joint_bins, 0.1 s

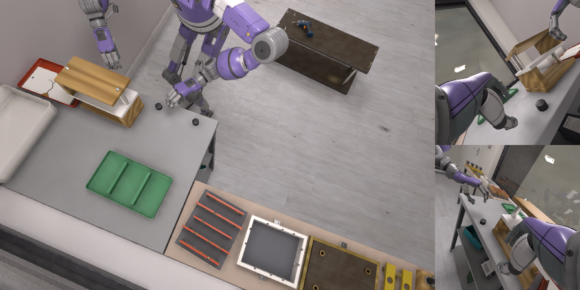R joints 45 38 -34 136 50 -74 4, 375 -33 894, 3 16 -99, 55 82 15, 46, tips 15 16 124, 21 77 125, 4 77 125, -13 78 121. L joints 50 88 -97 134 -73 -60 131, 336 265 840, 60 -12 -79, -78 14 -61, 47, tips 14 -16 125, 21 -78 125, 4 -78 125, -13 -78 121. Torso joints 420. Base. Camera 621 741 1721, -28 -22 -94, -67 74 3

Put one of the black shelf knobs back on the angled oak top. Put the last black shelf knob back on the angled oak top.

133 114 114 125 114 120 132 124 128 128 128 128 128 128 128 128 128 128 128 128 131 138 133 130 146 145 124 124 128 128 128 128 128 128 128 128 128 128 128 128 128 128 128 128
